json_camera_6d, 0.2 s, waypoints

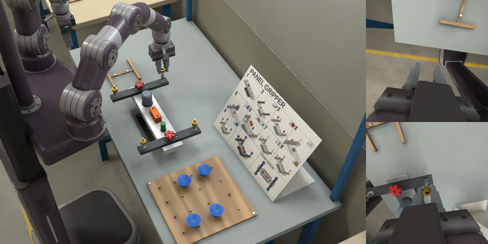R -84 -218 1941, -1 67 74, 92 -29 26, 21. L -494 -348 2031, 0 67 74, 39 69 -61, 37. Base. Camera 1448, 0 -67 -74
{"right": {"position": [-0.084, -0.218, 1.941], "rotation": [-0.389, -0.686, 0.615, 0.921, -0.286, 0.264], "gripper": 0.021}, "left": {"position": [-0.494, -0.348, 2.031], "rotation": [0.920, -0.290, 0.265, 0.392, 0.686, -0.613], "gripper": 0.037}, "base": [0.000, 0.000, 0.000]}

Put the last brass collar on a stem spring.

{"right": {"position": [-0.084, -0.214, 1.945], "rotation": [-0.389, -0.687, 0.614, 0.921, -0.287, 0.263], "gripper": 0.000}, "left": {"position": [-0.494, -0.348, 2.031], "rotation": [0.920, -0.289, 0.265, 0.392, 0.686, -0.613], "gripper": 0.037}, "base": [0.000, 0.000, 0.000]}
